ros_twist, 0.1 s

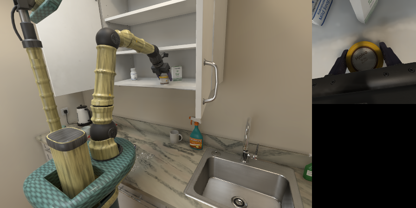R 601 -20 589, 59 -3 -81, -4 -100 0, 71. Camera -334 -549 743, 80 53 -29, 54 -84 -7

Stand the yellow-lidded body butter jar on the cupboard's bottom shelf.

twist: {linear: {x: 0.000, y: -0.001, z: 0.004}, angular: {x: 0.00, y: 0.00, z: 0.00}}
gripper: {position: 0.091}
